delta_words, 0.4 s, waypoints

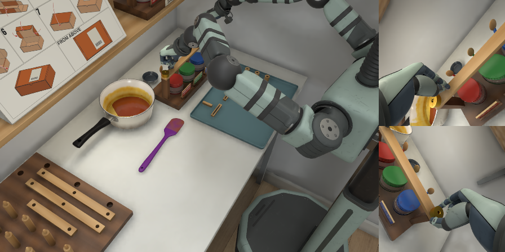R 94 821 1206, 1 100 -1, -96 1 28, 13, tips 12 20 105, 13 56 105, 6 37 58, -8 34 53. L -39 826 1003, -1 100 0, 84 1 -54, 0, tips 7 -43 102, 15 -36 103, 5 -36 61, -8 -34 55. Base. Camera 971, 3 76 65, 100 -3 0

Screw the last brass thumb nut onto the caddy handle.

R left 1 up 1 cw 1 tipright 1 open 3t490498500i511501500m500500499r500500499 L down 4 near 1 tipaway 0t505506503i499494502m500500500r500500500 B500501500
